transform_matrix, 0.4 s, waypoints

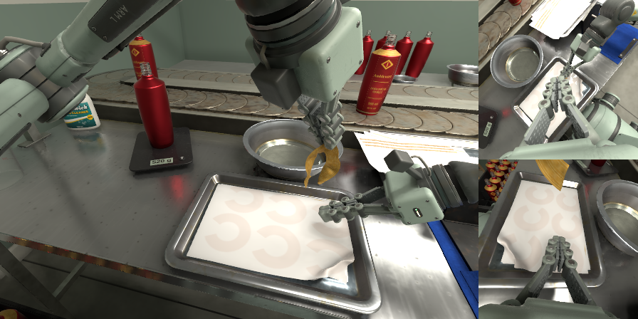R 488 -80 46, 10 76 -64, 99 -13 0, 0. L 441 -31 238, 47 -36 -81, -62 -78 -1, 1. Camera 153 20 387, 79 19 -58, 23 -97 0
right matrix: 0.081 0.991 0.102 0.488 0.636 -0.130 0.761 -0.080 0.768 0.004 -0.641 0.046; gripper: 0.000
left matrix: 0.630 -0.621 0.467 0.441 -0.507 -0.784 -0.358 -0.031 0.588 -0.011 -0.808 0.238; gripper: 0.001

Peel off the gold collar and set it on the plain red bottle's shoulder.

right matrix: 0.081 0.992 0.101 0.484 0.637 -0.130 0.760 -0.108 0.767 0.002 -0.642 0.095
left matrix: 0.720 -0.400 0.567 0.495 -0.331 -0.916 -0.227 0.050 0.611 -0.024 -0.792 0.269; gripper: 0.000
